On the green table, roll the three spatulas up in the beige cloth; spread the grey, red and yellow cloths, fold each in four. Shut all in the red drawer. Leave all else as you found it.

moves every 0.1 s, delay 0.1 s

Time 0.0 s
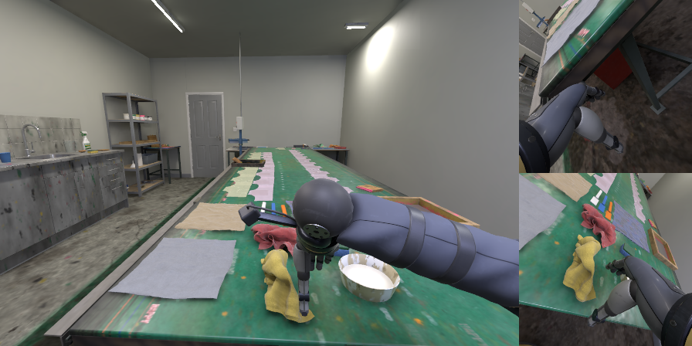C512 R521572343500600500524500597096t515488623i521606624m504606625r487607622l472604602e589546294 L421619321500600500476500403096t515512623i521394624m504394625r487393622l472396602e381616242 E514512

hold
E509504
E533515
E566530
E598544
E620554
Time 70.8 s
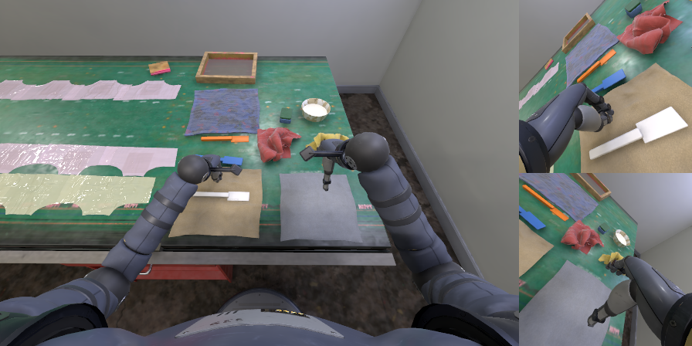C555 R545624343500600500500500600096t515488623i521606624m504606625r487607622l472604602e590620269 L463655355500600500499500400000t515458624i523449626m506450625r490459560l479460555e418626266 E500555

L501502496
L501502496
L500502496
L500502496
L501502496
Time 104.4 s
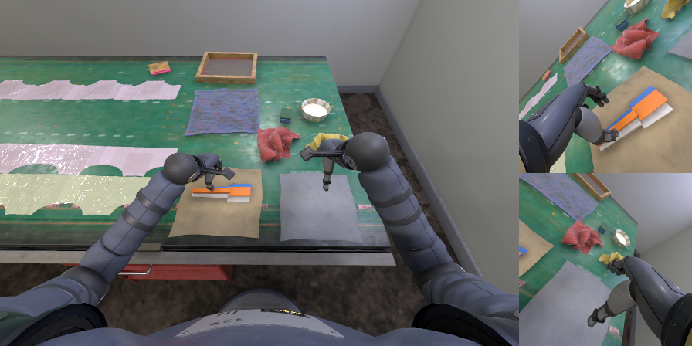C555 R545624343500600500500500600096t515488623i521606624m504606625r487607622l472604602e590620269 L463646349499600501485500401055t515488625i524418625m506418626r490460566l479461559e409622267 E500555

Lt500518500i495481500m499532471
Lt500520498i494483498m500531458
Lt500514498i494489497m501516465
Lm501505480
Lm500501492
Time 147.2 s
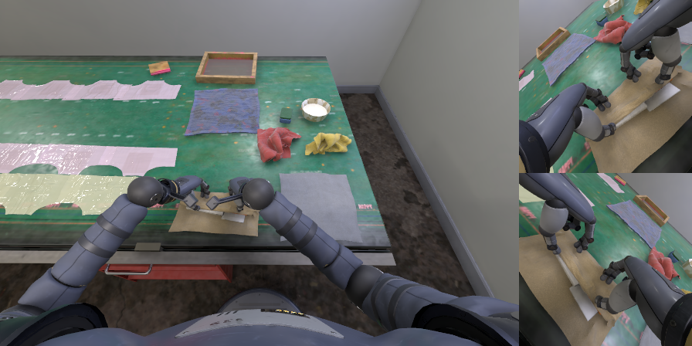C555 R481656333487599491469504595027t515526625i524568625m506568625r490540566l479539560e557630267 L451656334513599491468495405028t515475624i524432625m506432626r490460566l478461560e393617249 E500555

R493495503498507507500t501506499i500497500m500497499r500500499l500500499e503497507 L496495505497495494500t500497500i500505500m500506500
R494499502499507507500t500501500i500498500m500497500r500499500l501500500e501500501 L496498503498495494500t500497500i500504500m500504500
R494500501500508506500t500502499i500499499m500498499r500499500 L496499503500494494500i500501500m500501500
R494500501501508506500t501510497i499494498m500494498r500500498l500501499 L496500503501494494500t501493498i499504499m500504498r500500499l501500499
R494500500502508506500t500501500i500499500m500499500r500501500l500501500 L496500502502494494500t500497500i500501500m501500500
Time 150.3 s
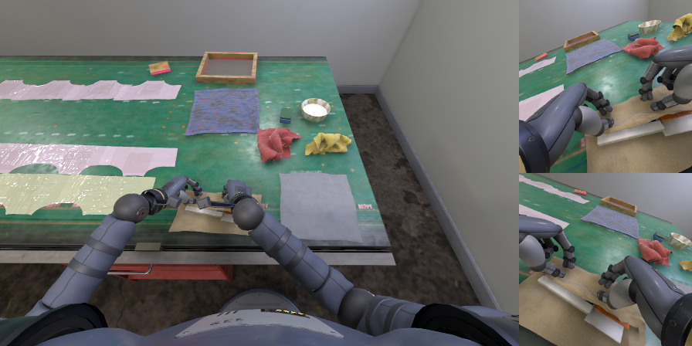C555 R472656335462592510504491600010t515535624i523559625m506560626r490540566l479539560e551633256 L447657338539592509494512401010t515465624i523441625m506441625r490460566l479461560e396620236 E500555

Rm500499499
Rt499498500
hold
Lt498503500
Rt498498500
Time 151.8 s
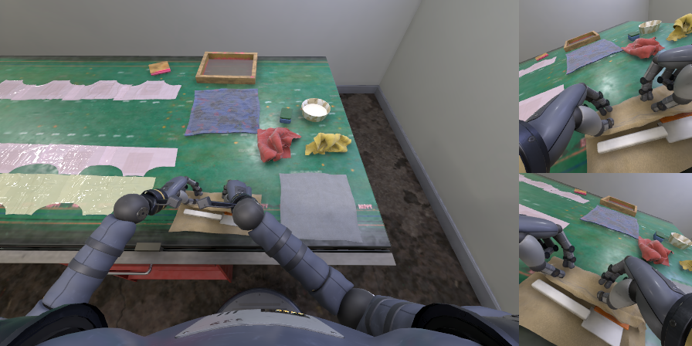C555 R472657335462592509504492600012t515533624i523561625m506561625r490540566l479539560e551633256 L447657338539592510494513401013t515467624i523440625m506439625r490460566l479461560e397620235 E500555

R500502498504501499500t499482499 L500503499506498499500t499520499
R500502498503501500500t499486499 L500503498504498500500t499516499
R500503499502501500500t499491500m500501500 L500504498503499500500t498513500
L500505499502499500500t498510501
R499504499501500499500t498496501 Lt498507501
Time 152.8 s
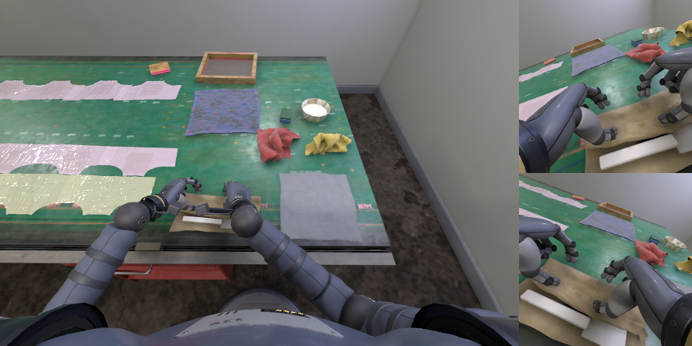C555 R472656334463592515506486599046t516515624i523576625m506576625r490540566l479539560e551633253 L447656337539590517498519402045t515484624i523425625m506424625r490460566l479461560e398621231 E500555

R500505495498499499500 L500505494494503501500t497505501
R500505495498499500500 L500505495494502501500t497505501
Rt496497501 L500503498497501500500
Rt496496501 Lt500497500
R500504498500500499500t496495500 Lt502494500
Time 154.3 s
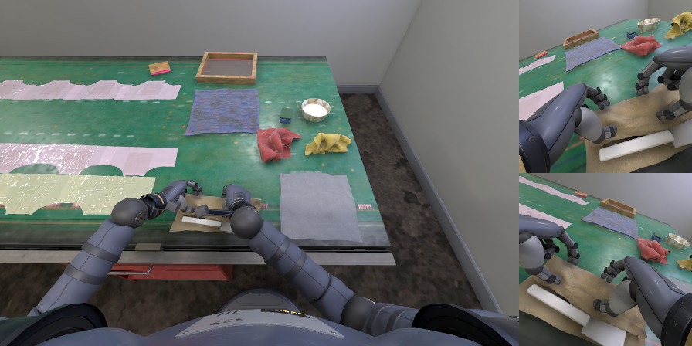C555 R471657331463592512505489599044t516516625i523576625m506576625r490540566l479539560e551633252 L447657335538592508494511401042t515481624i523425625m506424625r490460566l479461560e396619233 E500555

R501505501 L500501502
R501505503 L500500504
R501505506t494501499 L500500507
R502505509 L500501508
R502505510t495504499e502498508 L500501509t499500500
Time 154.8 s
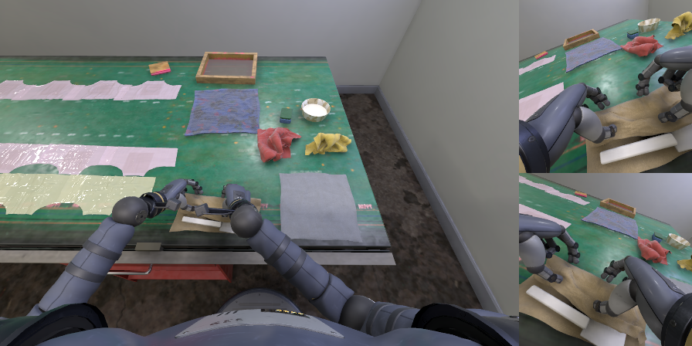C555 R471656332463592512505489599047t515514625i523576625m506576625r490540566l479539560e551633253 L447657336538592508494511401041t516480624i523425625m506424625r490460566l479461560e396620235 E500555

R501504510e502498509 L500500510
R501504510t495505500 L501500510t499501500
R501504510t496505500 L500500509
R501504510t497505500 L500500509t500501500
R501504510t497505500 L500500509
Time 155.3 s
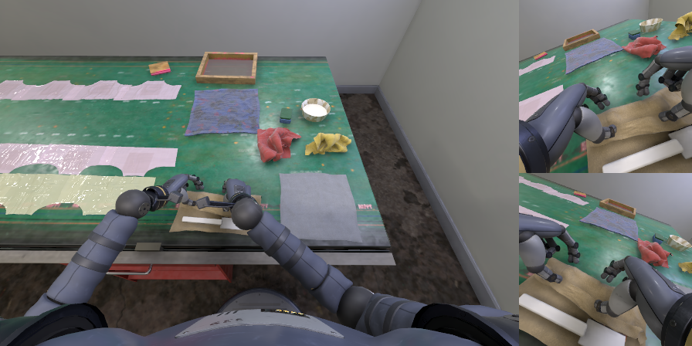C555 R471656337463592512504489599044t513517624i523576625m506576625r490540566l479539560e551632257 L447657341538592508494511401042t515481624i523425625m506424625r490460566l479461560e397620239 E500555

R501504510 L500500509
R501504510t498503499 L500501509
R501504510 L500501509
R501504511 L500501508
R500503510t499500500 L500501508t500499500
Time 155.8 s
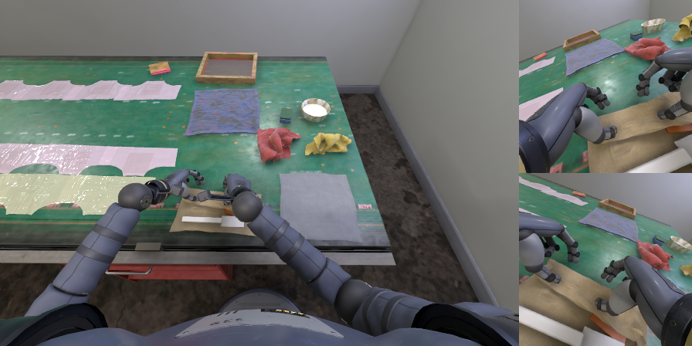C555 R472657341463592512505489599040t513521624i523576625m506576625r490540566l479539560e550632261 L447657345538592508494511401043t515483624i523425625m506424625r490460566l479461560e398621243 E500555

R500500509t502498501 L500502508
R500500509t503497501 L500502507t499499501
R500500509 L500501507
R500500509t502499500 L500501507
R500500508 L500502506t498498500
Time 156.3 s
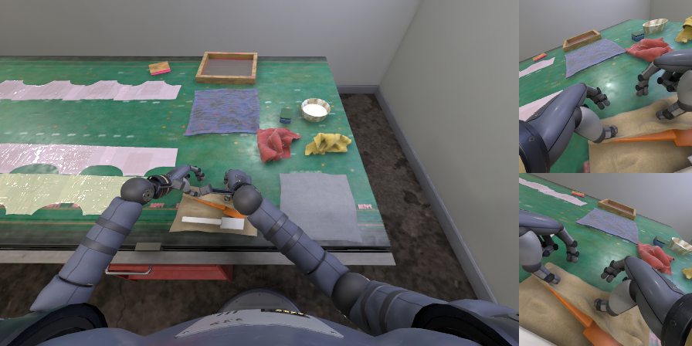C555 R472658346463592512504489599043t515517625i523576625m506576625r490540566l479539560e549631264 L447657350538592508494511401043t516483625i523425625m506424625r490460566l479461560e398621247 E500555

R500501505 L500501504
Rt499503500 Lt500500499
Rt499504500
Rt498505499
hold
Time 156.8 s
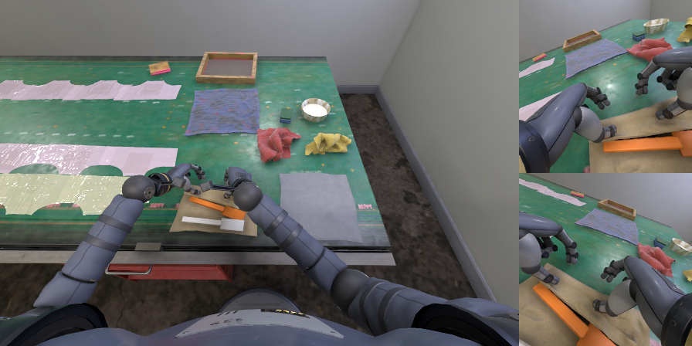C555 R472657348463592512504489599045t517516625i523576625m506576625r490540566l479539560e549630265 L447657351538592508494511401042t515481624i523425625m506424625r490460566l479461560e399621248 E500555

Rt498504499
Rt498503500
L500501500
L500501499
hold
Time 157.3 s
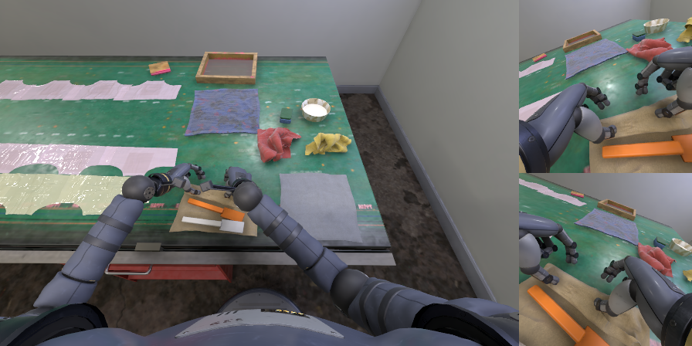C555 R472657348463592512504489599042t516519624i523576625m506576625r490540566l479539560e549630265 L447657351538592508494511401042t515481624i523425625m506424625r490460566l479461560e399621248 E500555

Rt498502500
L500500501
hold
hold
Rt498502500
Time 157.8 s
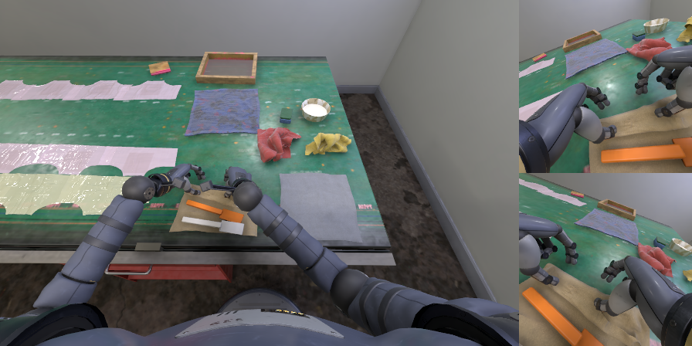C555 R472657348463592512504489599042t515519624i523576625m506576625r490540566l479539560e549630265 L447657351538592508494511401042t515481624i523425625m506424625r490460566l479461560e399621248 E500555

hold
hold
hold
hold
Rt498501500
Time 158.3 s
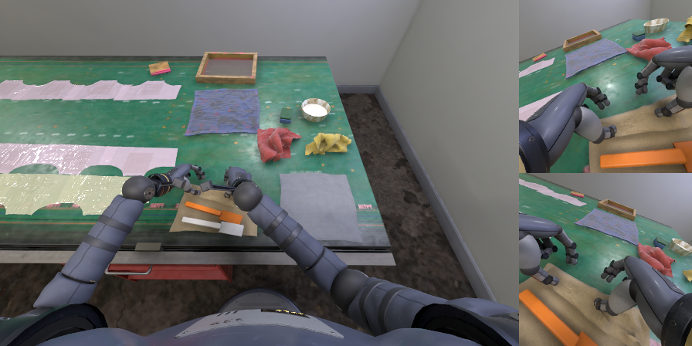C555 R472657348463592512504489599042t515519625i523576625m506576625r490540566l479539560e549630265 L447657351538592508494511401042t515481624i523425625m506424625r490460566l479461560e399621248 E500555

hold
hold
hold
hold
Rt498501499
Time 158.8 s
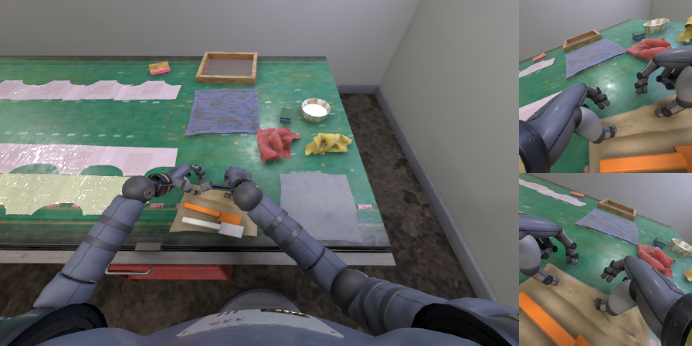C555 R472657348463592512504489599042t515518625i523576625m506576625r490540566l479539560e549630265 L447657351538592508494511401042t515481624i523425625m506424625r490460566l479461560e399621248 E500555

hold
hold
hold
hold
hold
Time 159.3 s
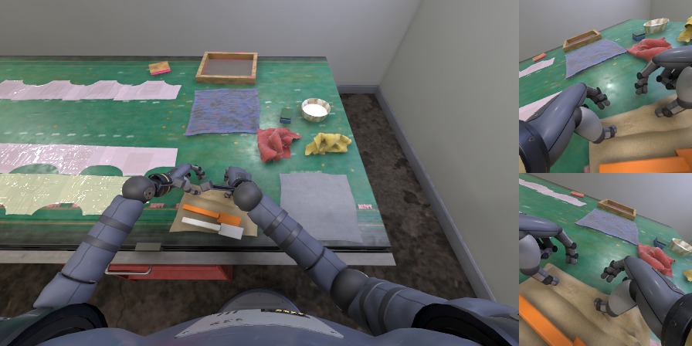C555 R472657348463592512505489599042t515518624i523576625m506576625r490540566l479539560e549630265 L447657351538592508494511401042t515481624i523425625m506424625r490460566l479461560e399621248 E500555

Rt498501500
hold
hold
hold
hold
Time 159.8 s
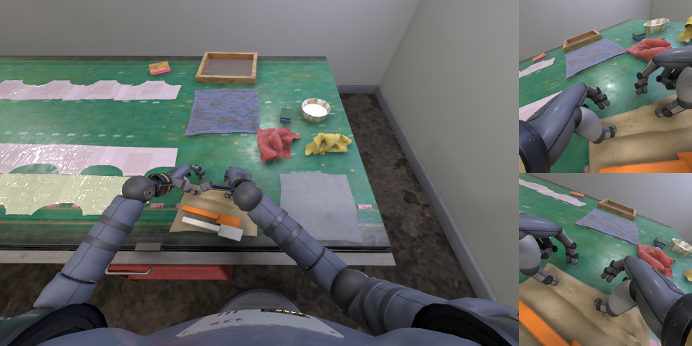C555 R472657348463592512505489599042t515518624i523576625m506576625r490540566l479539560e549630265 L447657351538592508494511401042t515481624i523425625m506424625r490460566l479461560e399621248 E500555

Rt498501501
hold
hold
hold
R500501502e504499506 L500500502
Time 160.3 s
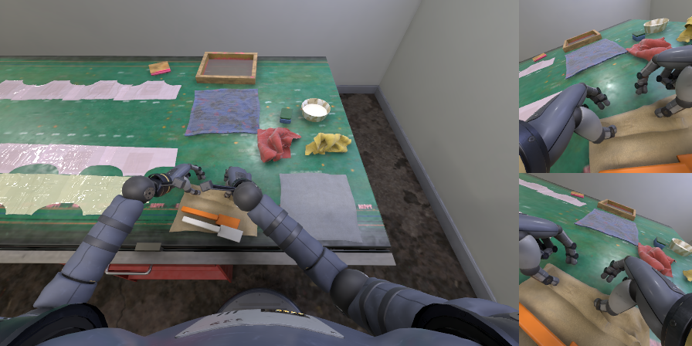C555 R472657348463592512505489599042t515518625i523576625m506576625r490540566l479539560e549630265 L447657351538592508494511401042t515481624i523425625m506424625r490460566l479461560e399621248 E500555

R501501505e506497510 L500500505
R502502507t498501499e506496511 L501500507
R502502509e505496511 L501500509
R502502510t499504499e503497510 L500500509
R502502510 L500500509
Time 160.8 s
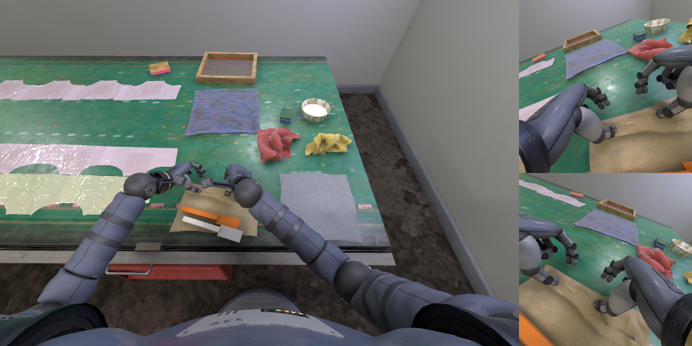C555 R472657351463592512504489599045t515516625i523576625m506576625r490540566l479539560e551629270 L447657354538592508494511401042t515481624i523425625m506424625r490460566l479461560e400622251 E500555

R502503510t499506499 L500501509
R502503510t499507499 L499501510
R502503510 L499501510
R501503511t498508499 L500502510
R501504511t498509499 L500502510
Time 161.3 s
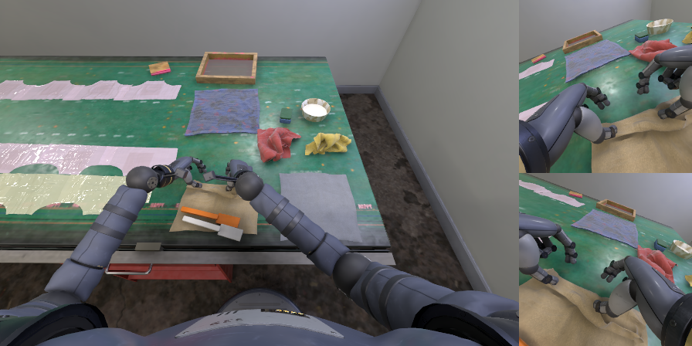C555 R473657356463592512504489599046t515514624i523576625m506576625r490540566l479539560e551627274 L447657359538592508494511401043t516482624i523425625m506424625r490460566l479461560e401622256 E500555

R502504511t498510499 L500503509
R502505512t499510499 L500503510
R502506512t498511499 L500504510
R502506510t498512499 L500504509t498500500
R502506508t498513499 L500502507t498500501
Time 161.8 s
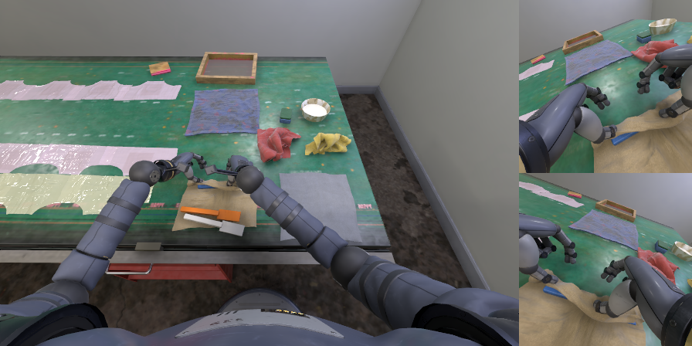C555 R473657361463592511504490599047t515514624i523576625m506576625r490540566l479539560e550626277 L447658364538592508494511401042t515481624i523425625m506424625r490460566l479461560e403621261 E500555

Rt498515499 L500501504t500500501
Rt498516499
R501506504t498513498
R501505503 Lt500500499
Rt498510498
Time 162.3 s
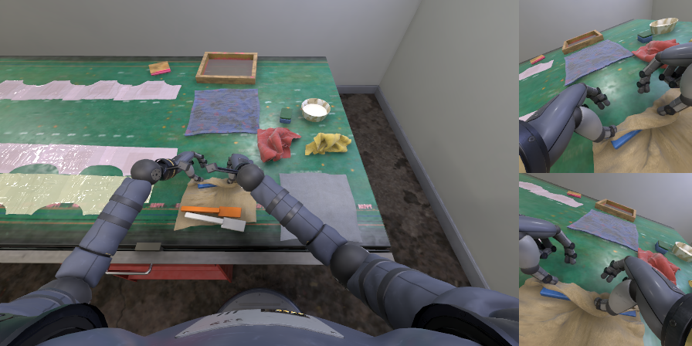C555 R473657362463592511504489599041t515520625i523576625m506576625r490540566l479539560e550625278 L447658365538592508494511401042t515481625i523425625m506424625r490460566l479461560e403621261 E500555

hold
Rt498507499
R501503502500500499500 L500500501
R503498502500499498500t497506499 L499494502499501502500
R504491503500497496500t498504499 L498487503499503504500
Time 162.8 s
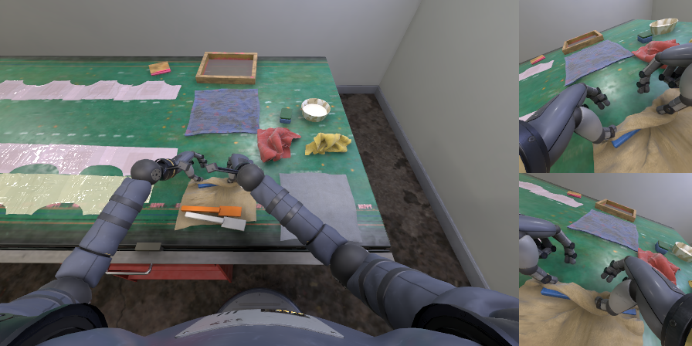C555 R473657362463592511504490599038t515523624i523576625m506576625r490540566l479539560e550625278 L447657364538592508494511401042t515481624i523425625m506424625r490460566l479461560e402621261 E500555

R506485503499494494500 L497482503499504506500
R509483503498493493500t499500500 L496481501498505507500
R512484502498493493500t501495501 L494482501498505507500
R513486502499492492500t502493501 L493486501499505508500
R516488503499492491500 L492488501499506508500
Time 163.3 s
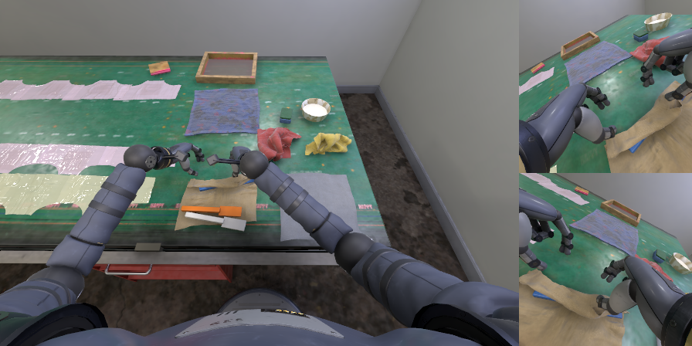C555 R478650363472596505493492599036t513524624i523576625m506576625r490540566l479539560e553622283 L445649365528596503486507401042t515481624i523425625m506424625r490460566l479461560e399617266 E500555

R518488504499492492500e516489515 L492489501499506508500
R522490504499492492500 L491491501499506509500
R524492503499492491500t500499500 L490492501500506509500
R526494503500492491500 L489493500500507509500
R527495504500492491500 L488495500500507509500
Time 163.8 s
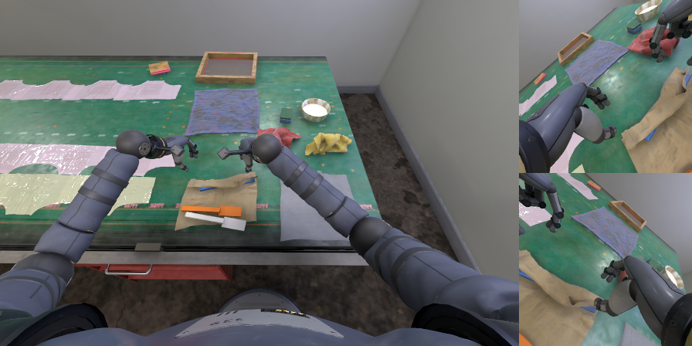C555 R489644364488599501477496597042t515519624i523576625m506576625r490540566l479539560e562617290 L439643366512599500474503404042t515481624i523425625m506424625r490460566l479461560e395612271 E500555

R524497503500494492500 L489497500501505508500
R518499503500496495500 L493499500501503505500
R509500501500497497500 L496499500500502503500
L499500500500501501500
R500500500500500500500
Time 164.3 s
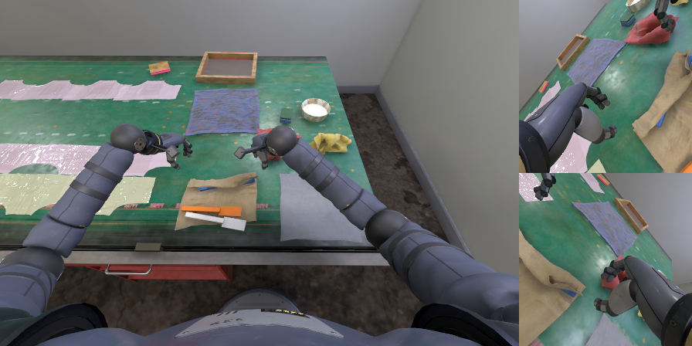C555 R501643366501600501466500594042t515519624i523576625m506576625r490540566l479539560e569614293 L434642366499600500465500406042t515481624i523425625m506424625r490460566l479461560e392609272 E500555

hold
R500500500 L501500498t500496500i500504500m500504500
L505500492500498500500
L509500486500497500500t500496500i500504500m500504500
L514501480500496500500t500497500i500504500m500504500
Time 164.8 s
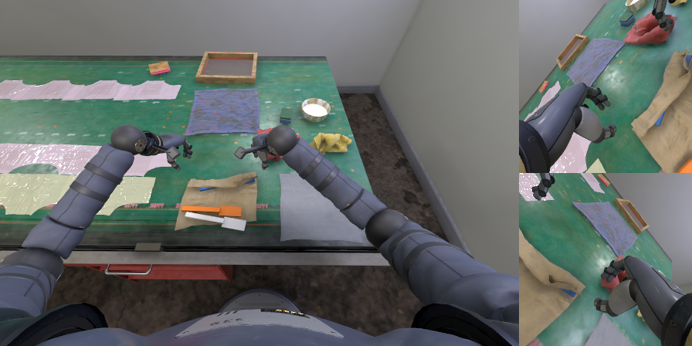C555 R501643366500600501466500594042t515519624i523576625m506576625r490540566l479539560e570614292 L435642364500600500466500406036t515479624i523428625m506427625r490460566l479461560e392609271 E500555

L517502476500494500500t500497500m500504500
L518504474500494500500t501500500i500499500m500501500
L517504475500494500500t501494499i500502500m500502499r500500499l500500499
L516505476500494500500t500498500i500501500m500501500r499500500l500499500
L517506477500495499500t500495500i500503500m500503500
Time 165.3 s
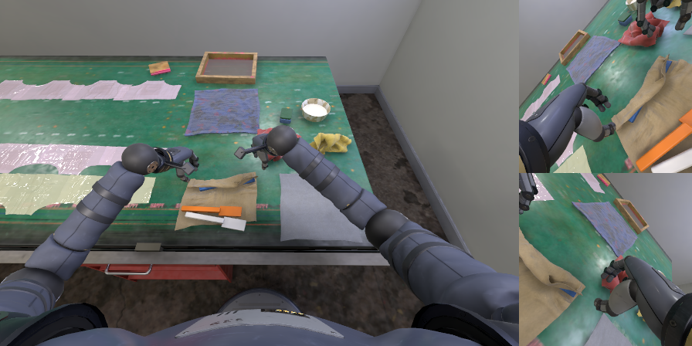C555 R501643366500600501466500594042t515519624i523576625m506576625r490540566l479539560e570614293 L443643352500600500476500403029t515475624i523431625m506431625r490460566l479461559e393614263 E500555

L517507477499495499500t500489498i500505499m500506499r500500497l500500498
L516508478499494500500t500498500i500501500m500501500r501500500l500501500
L515510479500494501500t500505501i500498501m500497501r500500501
L515512479500494500500m500496501r500500502
L515516479500494500500
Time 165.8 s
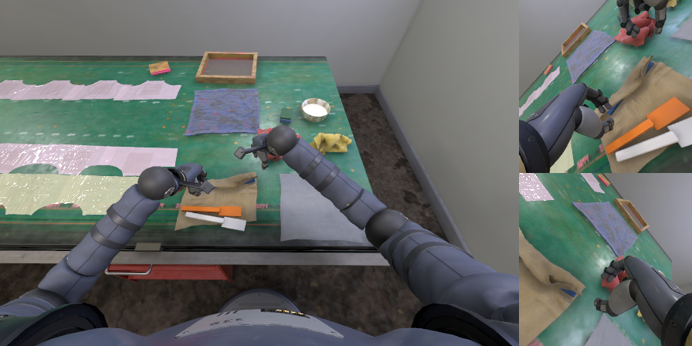C555 R501643366500600501466500594042t515519624i523576625m506576625r490540566l479539560e570614293 L452648339500600500487500401021t515470624i523434625m506434625r490460565l478461559e398620255 E500555

L514518481500494500500
L512516485500495500500
L508512490500497500500
L504507495
hold
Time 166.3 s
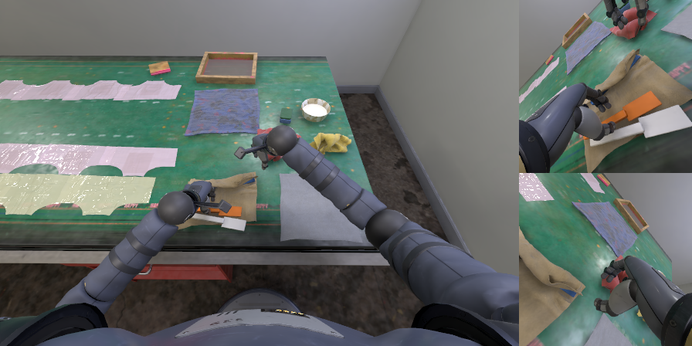C555 R501643366500600501466500594042t515519624i523576625m506576625r490540566l479539560e569614293 L459656330501600500497501400027t515474624i523432626m506432625r490460566l478461559e404624247 E500555

hold
hold
L500501501
L501503502
L501504502
L501504501
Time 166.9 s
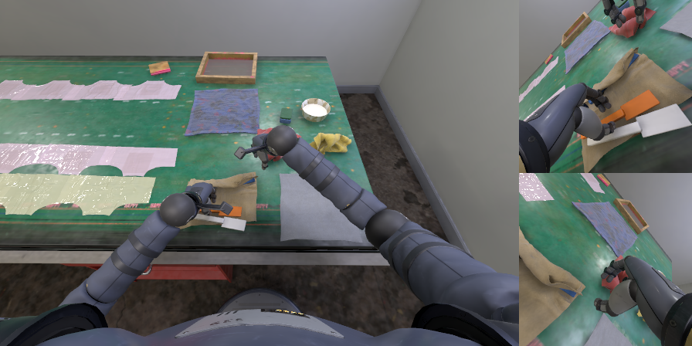C555 R501643366500600501466500594042t515519624i523576625m506576625r490540566l479539560e570614293 L459657330501600500497500400027t515474624i523432626m506432625r490460566l478461559e405625247 E500555

L500505500
L500506500
L500505500
L501505499
L500504499
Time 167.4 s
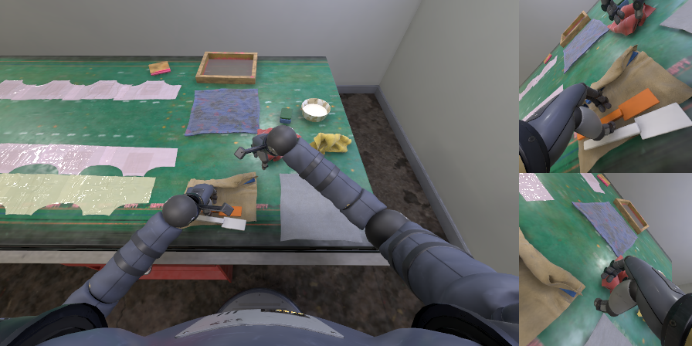C555 R501643366500600501466500594042t515519624i523576625m506576625r490540566l479539560e570614293 L459660330501600500497500400027t515474624i523432626m506432625r490460566l478461559e405625246 E500555

L500502500
hold
hold
Lt500498500i500502500m500501500
Lt500494500i500506500m500505500
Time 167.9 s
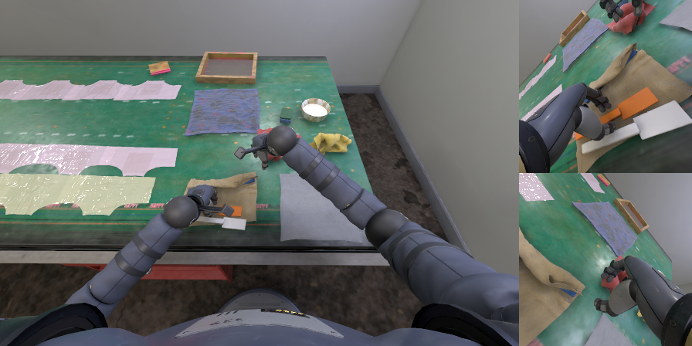C555 R501643366500600501466500594042t515519624i523576625m506576625r490540566l479539560e570614293 L459661330501600500497500400027t515474624i523432626m506432625r490460566l478461559e405625246 E500555

Li500506500
Lt500495500i500507500m500505500
Lt500495500i500507500m500505500
Lt499500500i500502499m500505500
Lm500505500
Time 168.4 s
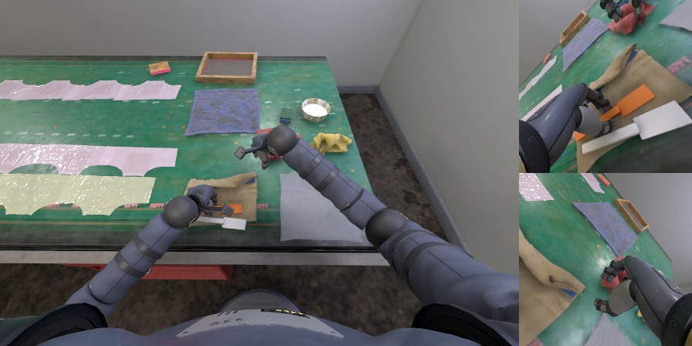C555 R501643366500600501466500594042t515519624i523576625m506576625r490540566l479539560e570614293 L459661330501600500497501400016t515469625i524439627m506439625r490460566l478461559e405625246 E500555

Lt500494498i499506498m500502499
Lt501488497i499508499m500503498r500500498l501499499
Lt501484496i499509498m500504497r500500497l501499497
Lr500500497
Lr500500497l501500497
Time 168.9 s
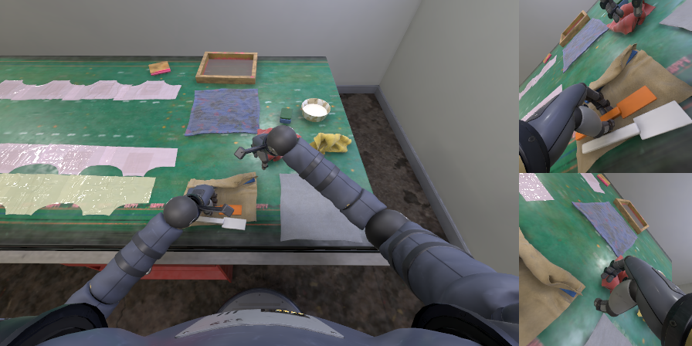C555 R501643366500600501466500594042t515519624i523576625m506576625r490540566l479539560e570614293 L459661330501600500497500400014t515469625i524441626m507440625r490460564l479461557e405625246 E500555

Lm499505498r500500497
Lt502486496r500500497l500500498
hold
Lr500499497l500500498
hold
Li498509497r500499498l500499498
